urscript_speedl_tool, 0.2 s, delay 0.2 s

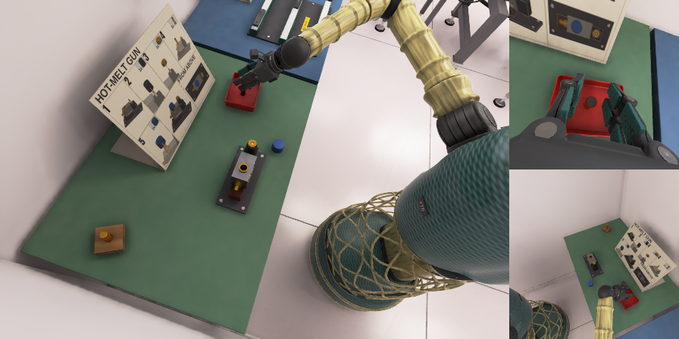R 47 747 746, -62 76 21, 32 0 95, 42. Camera 825, 10 88 46, 99 -12 0

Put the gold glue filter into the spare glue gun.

speedl(in_tool([0.057, -0.004, -0.064, 0.00, 0.00, 0.00]), a=5)
rq_move(160)
